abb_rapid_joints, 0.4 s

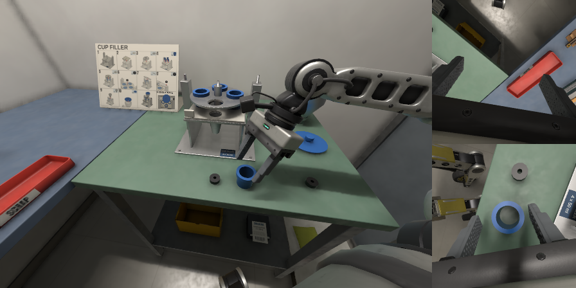R joints 108 77 -97 133 -66 74 -35, 308 -192 74, 0 42 -91, 100 0 0, 68. L joints -14 143 63 94 -32 111 -127, 287 184 357, 0 0 -100, 0 100 0, 110. Torso joints 307. Base. Head -22 40. Camera 119 -31 339, 71 -28 -64, -37 -93 0
T_ROB_R: MoveAbsJ [107.9,76.9,-97.0,132.9,-65.5,74.3,-35.3], vmax, fine, tool0;
T_ROB_R: g_MoveTo 68.3;
T_ROB_L: MoveAbsJ [-14.4,142.7,62.7,93.9,-31.6,110.7,-127.0], vmax, fine, tool0;
T_ROB_L: g_MoveTo 110.0;
Set_torso [306.6];
Set_base [0.0,0.0,0.0];
Set_head [-21.7,40.0];

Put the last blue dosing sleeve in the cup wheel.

T_ROB_R: MoveAbsJ [105.6,77.2,-98.2,132.7,-67.9,72.5,-36.5], vmax, fine, tool0;
